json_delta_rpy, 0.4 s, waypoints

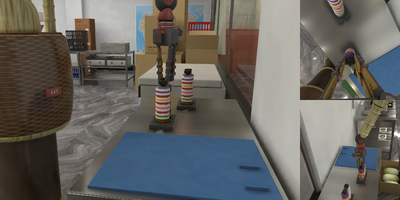R 429 356 191, 0 0 -100, 99 -17 -1, 32. Base. Camera 935 -570 361, -51 82 -25, 85 53 0

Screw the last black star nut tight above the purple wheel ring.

{"arm": {"position": {"x": 0.0, "y": -0.7, "z": 0.2}, "rotation": {"roll": -0.1, "pitch": 0.0, "yaw": -8.5}, "grip": 0.01}, "base": {"forward": 0.0, "left": -0.1, "turn_left": 0.0}}
